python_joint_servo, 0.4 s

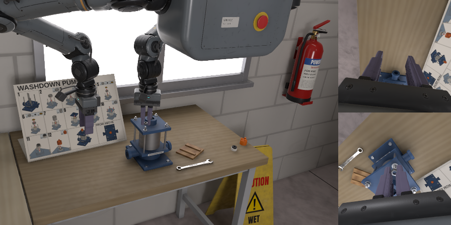R joints 84 -8 -128 96 -54 -10 -141, 305 43 976, 0 0 -100, 43 90 0, 12. L joints 67 57 -107 118 -62 -27 56, 312 269 987, 0 0 -100, 100 0 0, 50. Torso joints 645. Base. Camera -747 577 1570, 78 -47 -42, -48 -87 9
right.servo_j([1.458, -0.136, -2.229, 1.679, -0.944, -0.176, -2.466])
right.gripper.move(0.012)
left.servo_j([1.173, 0.998, -1.871, 2.058, -1.082, -0.477, 0.971])
left.gripper.move(0.050)
torso.move(0.645)
base.move(0.000, 0.000, 0.000)

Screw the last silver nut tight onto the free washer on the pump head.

right.servo_j([1.423, -0.148, -2.255, 1.633, -0.919, -0.185, -2.491])
right.gripper.move(0.010)
